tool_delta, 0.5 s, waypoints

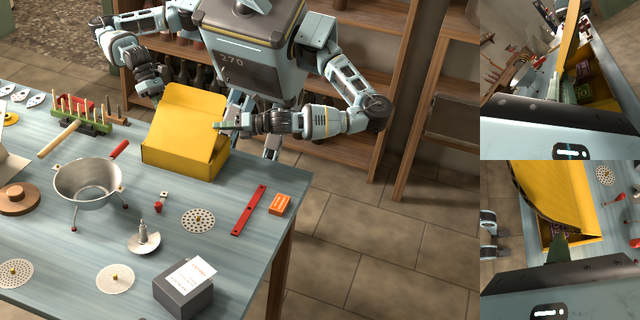R -211 1140 1619, 44 74 -50, -35 -37 -86, 0. L -22 1104 1510, -97 21 14, 25 76 59, 5. Base. Camera 1265, 3 64 77, 100 -5 0

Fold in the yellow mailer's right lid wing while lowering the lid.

R501524451500500500500 L499502501500500500495 B500500500
